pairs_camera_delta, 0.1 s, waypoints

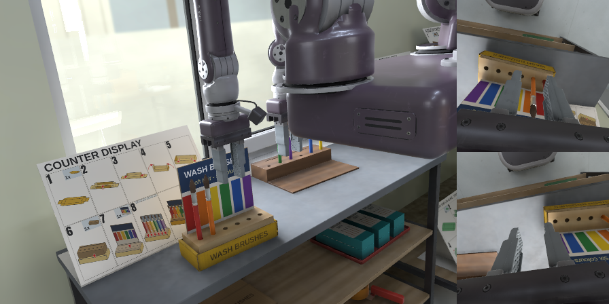R 147 -9 910, 10 95 29, -79 25 -56, 34. L 5 46 808, 11 95 29, -79 26 -55, 34. Base. Camera 502, -11 -95 -29

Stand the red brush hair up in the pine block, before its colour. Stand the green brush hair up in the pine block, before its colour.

R: position x=+50 y=-10 z=+27 rotation rx=+0.3 ry=-0.9 rz=-0.5 | L: position x=+74 y=-22 z=+42 rotation rx=-0.4 ry=-1.2 rz=-0.4 | base forward=+0 left=+1 turn_left=+0.0
